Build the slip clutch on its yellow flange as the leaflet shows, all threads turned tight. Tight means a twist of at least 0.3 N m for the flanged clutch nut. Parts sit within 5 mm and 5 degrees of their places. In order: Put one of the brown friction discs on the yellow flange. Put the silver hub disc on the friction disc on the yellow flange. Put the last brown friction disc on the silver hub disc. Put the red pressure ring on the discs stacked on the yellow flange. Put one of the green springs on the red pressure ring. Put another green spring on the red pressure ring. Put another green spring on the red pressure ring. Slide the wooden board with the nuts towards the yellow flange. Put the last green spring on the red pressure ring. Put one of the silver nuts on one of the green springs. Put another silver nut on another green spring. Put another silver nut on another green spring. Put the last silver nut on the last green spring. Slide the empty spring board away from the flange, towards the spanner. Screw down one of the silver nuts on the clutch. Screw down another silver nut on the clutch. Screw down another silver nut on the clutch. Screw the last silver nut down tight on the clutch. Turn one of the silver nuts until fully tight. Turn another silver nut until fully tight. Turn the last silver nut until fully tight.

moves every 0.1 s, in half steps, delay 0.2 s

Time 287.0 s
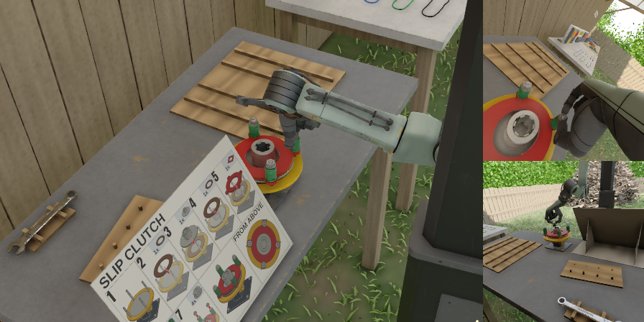C544 R517750530499600501545500589007t522537629i526572631m508554576r486551568e587703469

Rt500498500i500502500
R500500500
Rt501495500i500505500
R500500500t501497500m500500501r500500501
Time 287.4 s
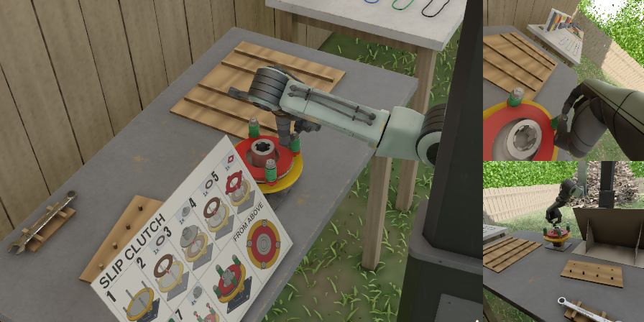C544 R517750530500600500560500580008t522536629i526573631m508554576r486551568e582701471

R500496500t500499500i499504500m500499506r500498506
R502478500t499502500i498501500m500500507r500499506
R500458498500498500500t499501500i498501500m500500507r500499507
R498456496500490500500i499501499m500500507r500499506
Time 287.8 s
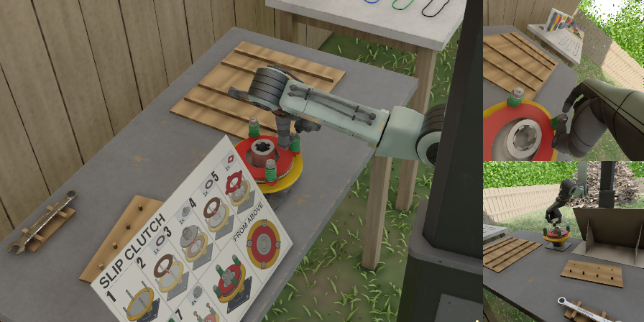C544 R517750530500600500560500580014t523532629i525578631m508553577r486550569e582701471

R495464492500478500500m500499506r500499505
R493482487500464500500m500499505
R488496483500452500500r500500502
R486504481500442500500
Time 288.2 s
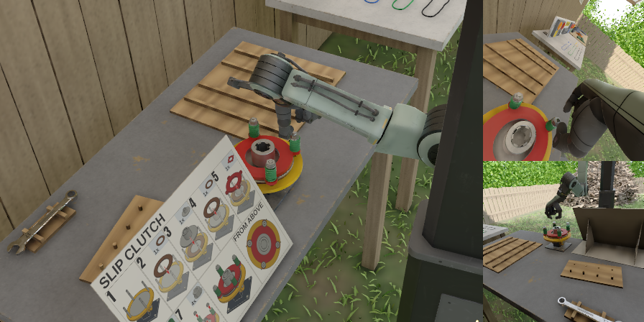C544 R516741529500600500552500585014t522533629i524579630m508553587r486548578e583702470

R486504479500436500500
R484504477500434502500
R484504477500432502500
R484504477500432502500
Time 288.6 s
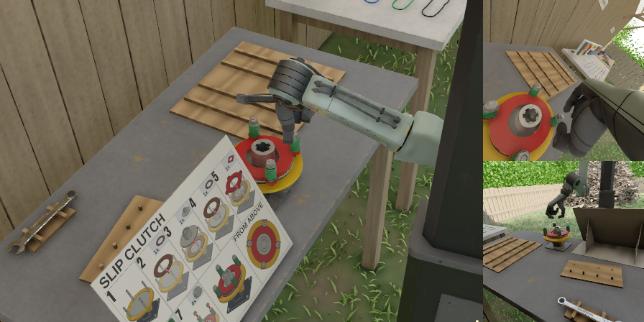C544 R513741525501600500512500599013t522533629i524579630m508552589r486548580e592704466

R484504477500432502500
R484504477500432502500
R486504477500432502500
R486504477498434502500
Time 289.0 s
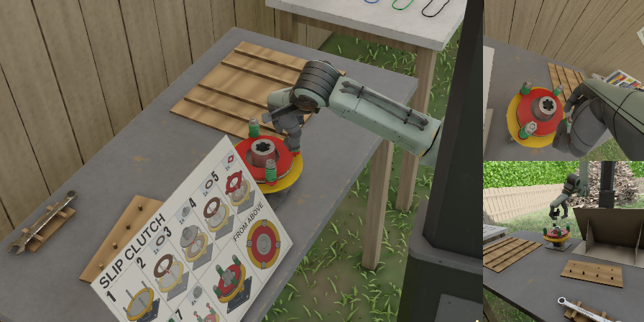C544 R510742520501600500461500592013t522533629i524579630m508552589r486548580e603705462

R484506477498436502500
R484504479498436502500
R484504479498436502500
R484504481498440500500
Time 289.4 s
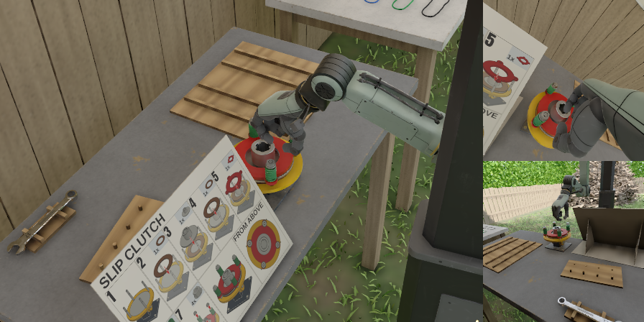C544 R506743515500600500421500561013t522533629i524579630m508552589r486548580e607705461

R486504481498444500500
R489502485498452500500
R491502487498460502500
R493502491498472502500
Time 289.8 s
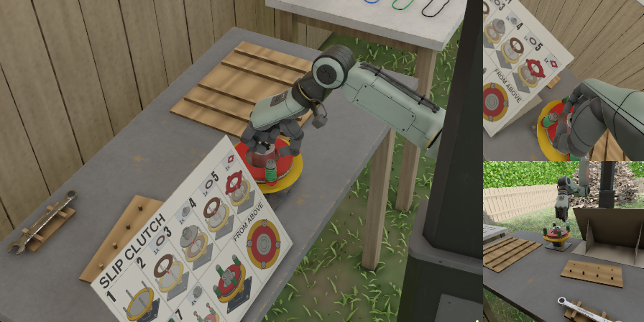C544 R503744510500600500402500519013t522533629i524579630m508552589r486548580e604705463

R495500494500482500500
R498500498500490500500
hold
hold
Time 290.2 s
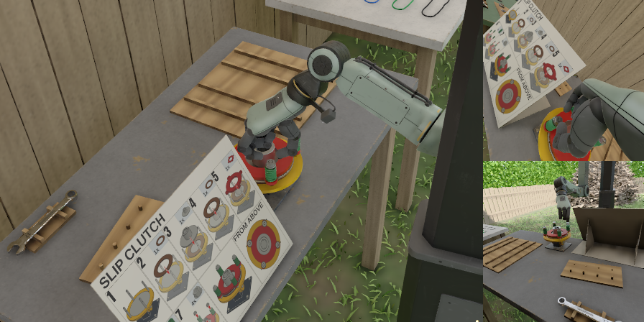C544 R501744508499600500400499496013t522533629i524579630m508552589r486548580e600705466

hold
R500502500500508498500
R500506498500516498500
R500508498500520500500
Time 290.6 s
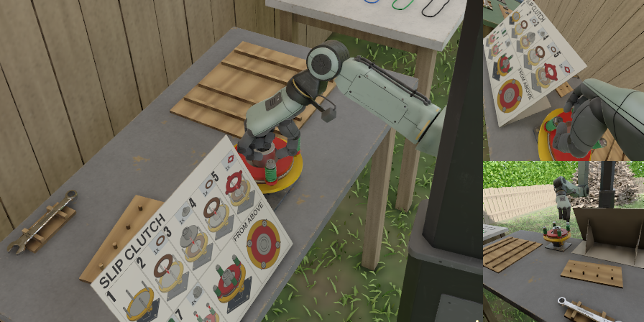C544 R501744508500600500400500495013t522533629i524579630m508552589r486548580e600705466

R502508500500520502500
R502516500500512500500
R500524500500504500500t501502499i500499500
R500516500t500505499i500495500
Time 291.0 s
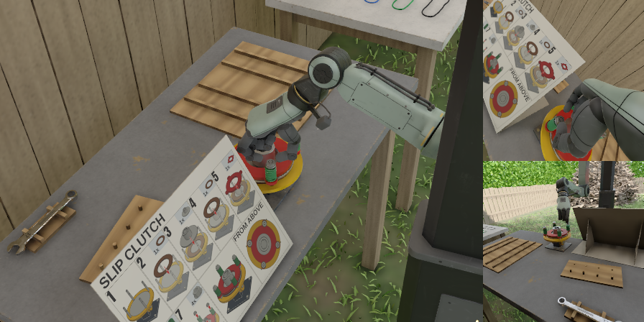C544 R501746508500600500400500509013t522533629i524579630m508552589r486548580e602705464

R500504500t500505500
R500500500i500495500
Rt500497500i500495500
hold
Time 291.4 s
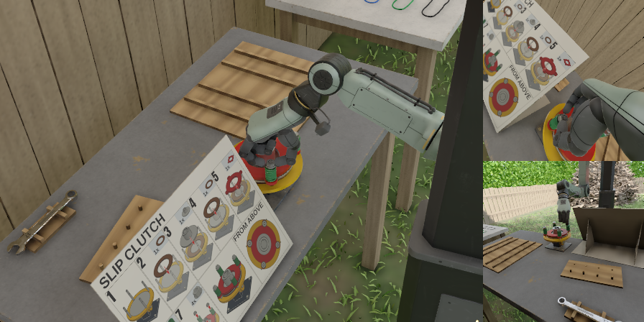C544 R501749508500600500400500510008t522537629i524575630m508552589r486548580e603705463

Ri500495500
Rt501503499i501498499m500500499r500500499
Rt501509497i501494496m500500497r500500497
Rt501514495i502489493m500500496r500500496
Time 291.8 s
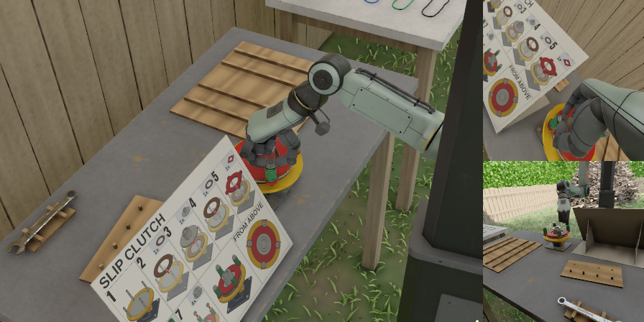C544 R501749508500600500400500510009t522534629i524572631m508552589r486548580e603705463

Rt501514494i502487492m500500496
Rt502514494i503485492m500500496r500500496
Rm500500496
Rm500500496r500500497
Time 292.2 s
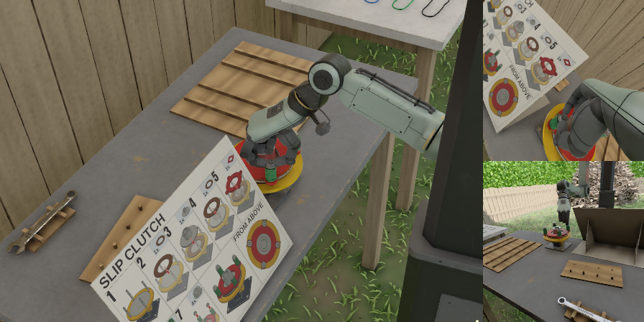C544 R501749508500600500400500510006t522537628i524572631m508552585r486548576e603705463

Rm500500496r500501497
hold
Rm500500496r500501497
R500500500500502500500
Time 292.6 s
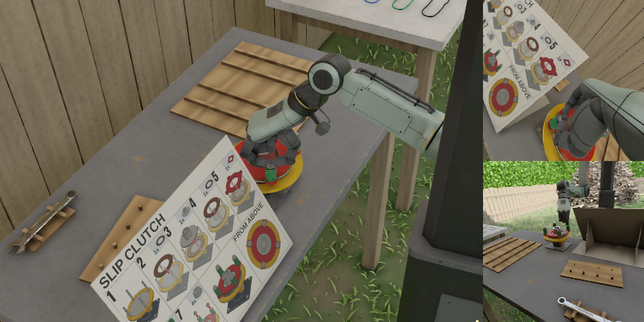C544 R501749508500600500400500510006t522537629i524572631m508552580r486549572e603705464

R500502500500510500500m500501498r500501497
R500502500500520500500
R502502500500536500500m500502499r500501498
R502502500500550500500
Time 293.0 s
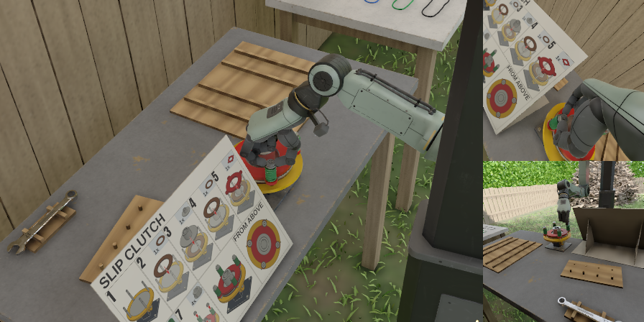C544 R501749508500600499401500515007t522537629i524572631m508553577r486550569e603705463

R502502500502554500500
R502502500502554500500
R502502500500554502500
R502502500500554500500
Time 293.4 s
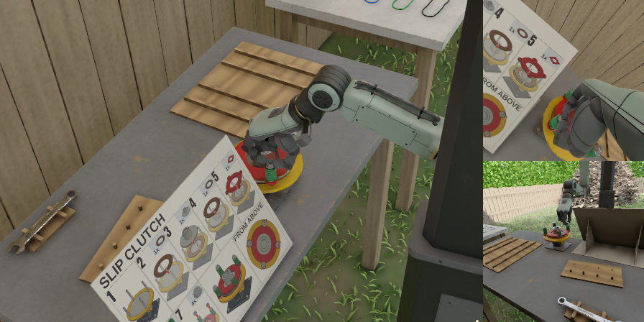C544 R502749508500600500413500550007t522537629i524572631m508554576r486551567e607705461

R502502498500558500500
R502502498500560500500
R502502498500562500500
R502502498500568498500
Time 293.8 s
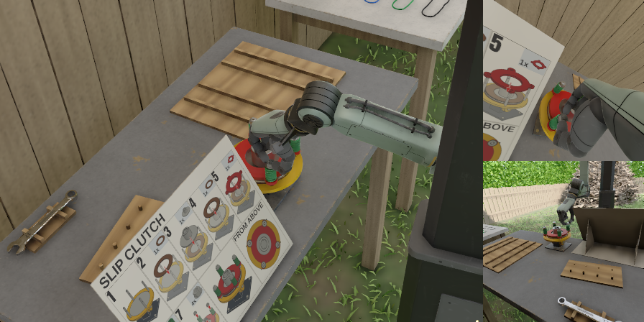C544 R502749508499600500442500582007t522537629i524572631m508554576r486551567e606705461

R502502498500572498500
R502502498500568498500t500507497i501492496
R502502498500556498500t499500500i500500501
R502500498500532498500t500499500i500501500
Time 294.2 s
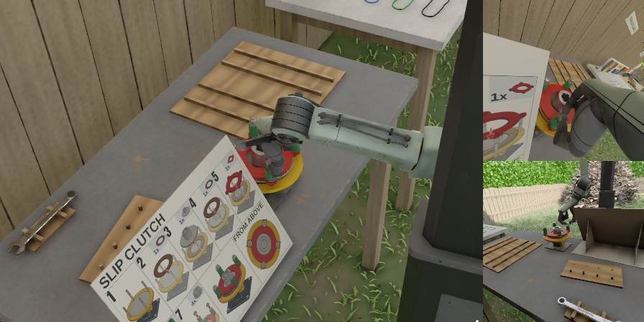C544 R502749507499600500491500600007t523537629i524572631m508554576r486551567e596704463

R500500500500502498500
R500500500500470500500t501498500i500502499
R500500502500444500500t500497500i499505500m500499503r500499503
R500500502500428500500i499505500m500499507r500499506
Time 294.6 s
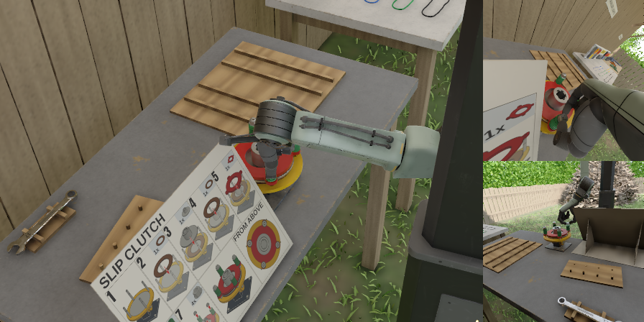C544 R502749507500600500506500600009t522536629i524573631m508554576r486551567e588703463

R498500502498428502500t500499500r500497508
R498498502500434502500t500501500m500500507r500498508
R498498502500436502500m500500507r500499506
R498500500500438502500m500499506
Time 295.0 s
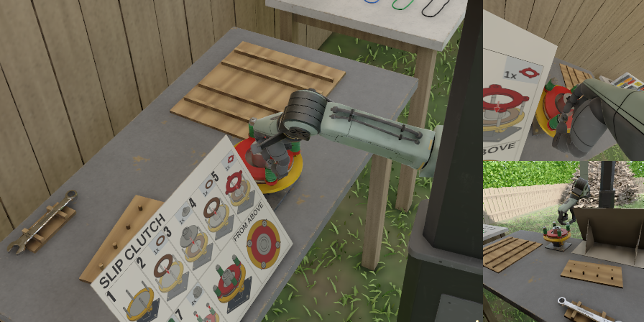C544 R502749508500600500456501590013t522534629i523578631m508553582r486548574e601705462

R498500500500442502500r500501502
R498498500500444502500
R498498502500444502500i500498499m500500501r500500501
R498500500500446500500t500504500i501495499
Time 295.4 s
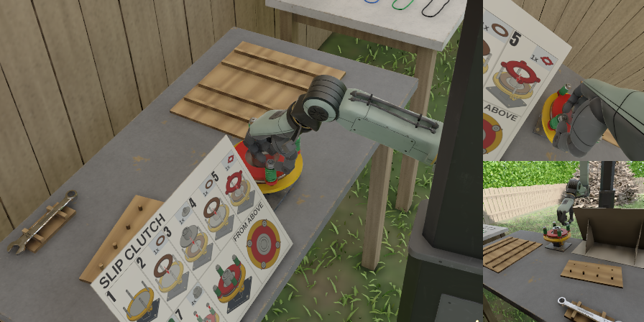C544 R502749508500600500421500561012t522535629i523578631m508552589r486548579e607705461

R498500500498446500500i501494500
R498500500498444500500t500504500
R498500500500444500500t500498500i501495500
R498500500500440500500t500501499i500497499
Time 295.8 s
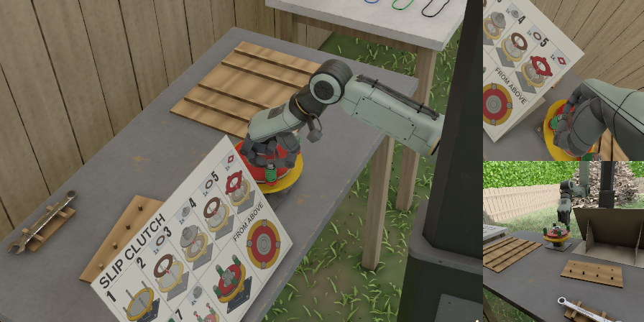C544 R501749508500600500403500523007t523537629i524573631m508552589r486548580e605705462

R496500500500436500500t500506497i501492496m500500497r500500497
R498500500498436500500t501513494i502488493m500499496r500500496
R498498498498444500500t501514493i502487492
R500498498500456498500t501516493i503486492m500500496r500500496
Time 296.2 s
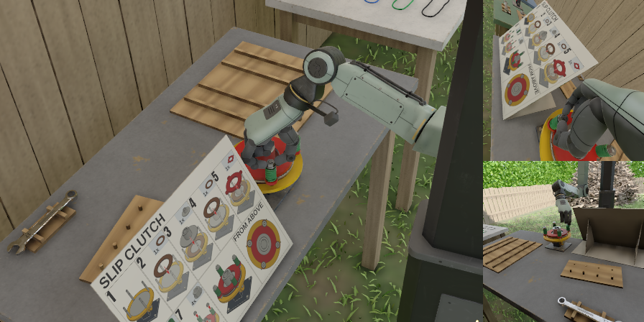C544 R501749507500600500403500476006t523537629i524572631m508552588r486548578e598705467

R500498498500482498500t501513495i503488494m500500496
R500498500500512500500t500510496i502490495m500500496r500500497
R502498500500542500500t500507497i501493497m500500496r500501497
R502498500500564500500t500504498i500496498m500501498
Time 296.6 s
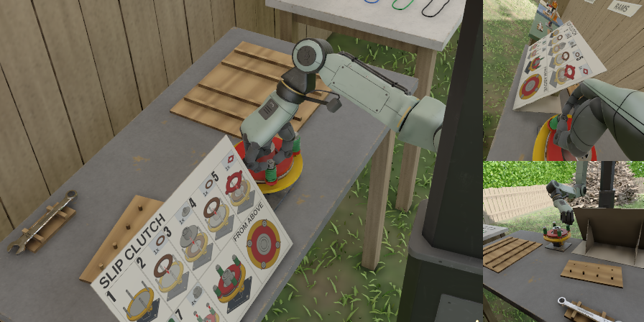C544 R501749507500600500411500454005t523538629i525571631m508552583r486548574e592703473

R502498502500568500500i500496498m500501501r500501500
R504498502500564500500
R502498500502560500500m500500503r500500503
R502498500502558500500
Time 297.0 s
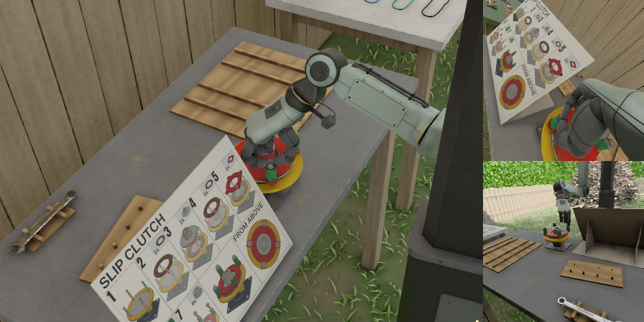C544 R501749508500600499400500498006t522537629i524571631m508553581r486549572e600705466

R502498500500558500500t501505498i501495498
R502498500500556500500t501506497i501494497
R502498500502556500500t501507497i501493496r500500499
R502498500502556500500
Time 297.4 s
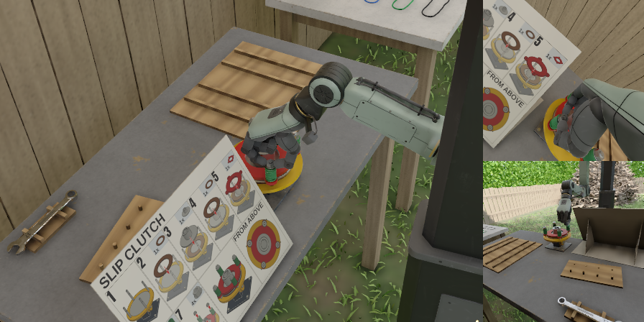C544 R501749508500600499409500541006t522537629i524572631m508552583r486549574e606705461

R504498500500556500500t501508497i501492496m500500499
R504498498500558500500
R502498498500558498500i502491496m500500498r500501499
R502498498500560498500t501505498i501494497
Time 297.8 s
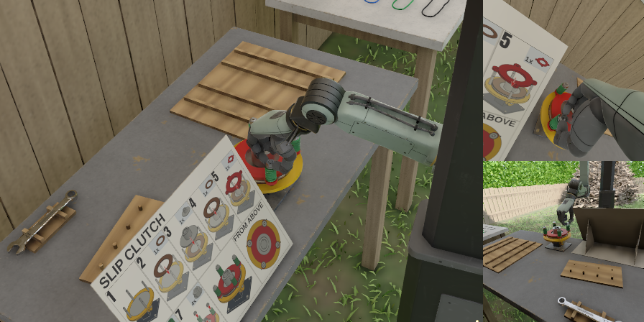C544 R502749508499600500434500576005t522538629i524572631m508552583r486549573e607705461

R502498498500566500500t501504498i501495498m500500501r500500501
R502498498500572500500
R502498498500566498500t500502499i500497499m500500501r500500501
R502498498500554498500t500501500i501500500m500500499r500500499
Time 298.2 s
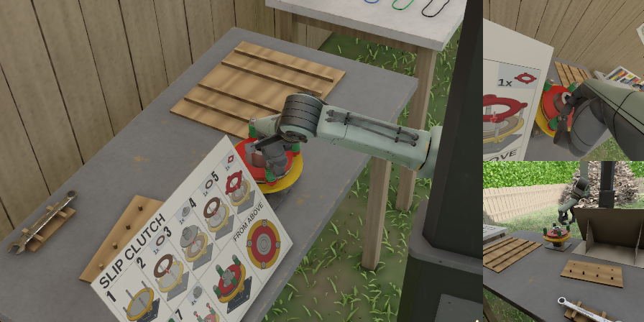C544 R502749508499600500478500598005t522538629i524571631m508552582r486550573e599705462

R502498498498532498500t500499500i500501500
R500500500498502498500i500501500r500500499
R500500502500470500500t500499500i499501500
R500500502500444500500t500498500i500502500
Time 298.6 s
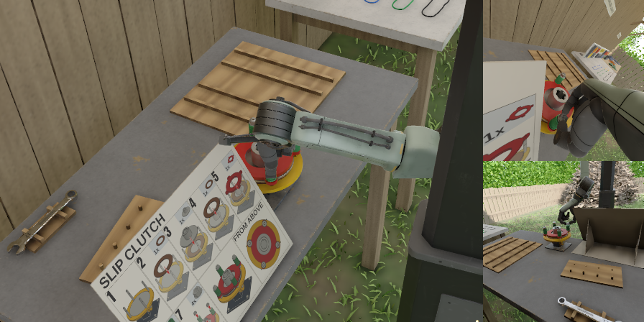C544 R502749507500600500511500599007t522537630i524573632m508552582r486550573e588703463

R500500502500428500500t500495500i499505500
R500500500500428500500t500496499i499505499m500500504r500499503
R498500500500434502500t500499499m500500506r500499505
R498500502500436502500t500502499m500500506r500499505
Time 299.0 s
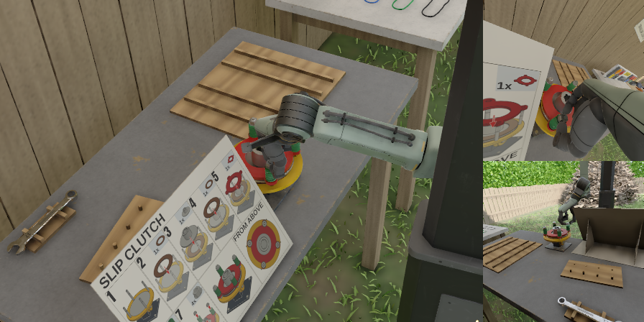C544 R502749508501600500468500595012t522533629i524576632m508552582r486550573e598705462

R498500502500438502500t500502500r500500504
R498500500500442502500m500500502r500500502
R498498500500444502500
R498498500498444500500i500498500r500500501
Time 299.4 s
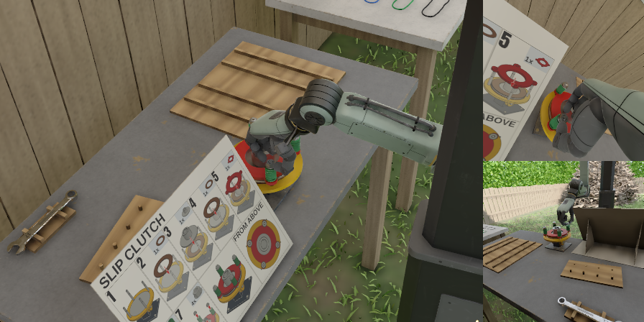C544 R502749508500600500428500569012t522534629i523578631m508552588r486549579e606705461

R500500500498446500500t500504500i501495500
R498500500500446502500t500505500i501495500
R498500500500444502500i501494500
R498500500500444500500t500498500i500495500
